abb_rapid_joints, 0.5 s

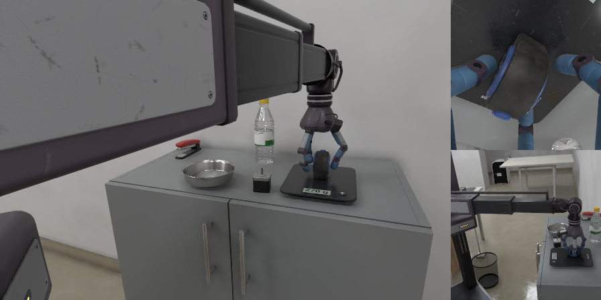R joints -38 190 190 0 -90 -97, 692 508 54, 0 0 -100, -72 70 0, 67, tips 0 -41 147, 36 21 147, -36 21 147. Torso joints 620. Camera 230 -43 288, 34 90 -27, 93 -36 -5
MoveAbsJ [-38.4,189.6,189.6,-0.1,-90.1,-97.3], vmax, fine, tool0;
g_MoveTo 66.5;
Set_thumb [0.0,-40.8,146.9];
Set_index [35.9,20.6,146.7];
Set_middle [-36.1,20.7,146.8];
Set_torso [620.2];

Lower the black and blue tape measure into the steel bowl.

MoveAbsJ [-38.2,189.2,189.2,-0.1,-90.2,-97.9], vmax, fine, tool0;
g_MoveTo 31.9;
Set_thumb [0.0,-31.9,147.2];
Set_index [15.8,8.9,146.9];
Set_middle [-21.8,12.6,146.9];
